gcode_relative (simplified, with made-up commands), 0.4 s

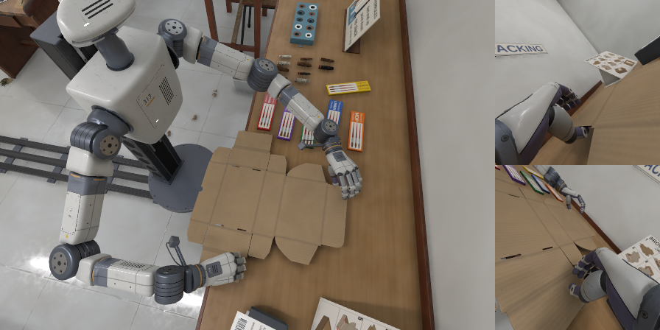R 532 -369 837, 19 17 -97, 74 62 25, 18, tips 15 31 124, 21 64 125, 4 64 125, -12 64 122, -27 67 109. L 793 -24 852, 45 -62 -65, -38 53 -76, 47, tips 15 -16 124, 21 -78 125, 4 -78 125, -12 -78 122, -28 -80 109. Base. Camera 624 -395 1676, -18 38 -90, 93 37 -3

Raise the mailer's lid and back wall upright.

T1 G91 G1 X1.9 Y-2.2 Z-21.2 A0.0 B0.0 C0.0 S19.0
T2 G91 G1 X0.0 Y0.0 Z0.0 A0.0 B0.0 C0.0 S46.8
